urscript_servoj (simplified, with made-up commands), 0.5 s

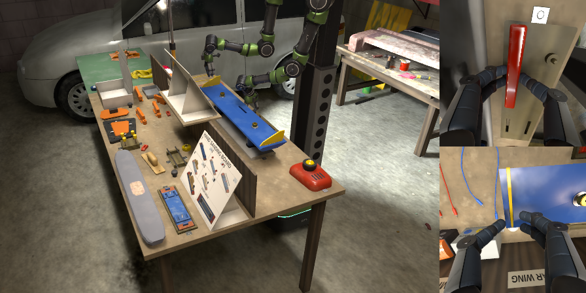R joints 18 -1 105 -35 -91 -116, 432 -400 204, -3 5 -100, -3 100 5, 23, tips 0 -21 145, 12 19 147, -12 19 146. L joints -50 9 62 27 -96 46, 287 -89 16, 6 0 -100, -100 0 -6, 16, tips 0 17 144, 12 -16 146, -12 -16 146. Torso joints 837. Base. Camera 1311 1787 1154, -33 -77 -54, -91 40 -1
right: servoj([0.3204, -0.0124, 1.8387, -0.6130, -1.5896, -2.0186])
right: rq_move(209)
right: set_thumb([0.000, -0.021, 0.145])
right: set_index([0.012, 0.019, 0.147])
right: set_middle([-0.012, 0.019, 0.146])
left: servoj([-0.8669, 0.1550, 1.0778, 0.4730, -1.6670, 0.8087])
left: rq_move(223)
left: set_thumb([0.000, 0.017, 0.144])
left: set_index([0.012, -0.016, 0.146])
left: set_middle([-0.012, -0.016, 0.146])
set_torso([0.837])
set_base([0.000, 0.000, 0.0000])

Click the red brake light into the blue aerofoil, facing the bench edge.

right: rq_move(208)
right: set_thumb([0.000, -0.020, 0.145])
left: servoj([-0.8691, 0.1173, 1.2241, 0.4780, -1.7676, 0.8546])
left: rq_move(253)
left: set_thumb([0.000, -0.002, 0.136])
left: set_index([0.012, 0.001, 0.139])
left: set_middle([-0.012, -0.001, 0.140])
set_base([0.000, 0.000, -0.0002])
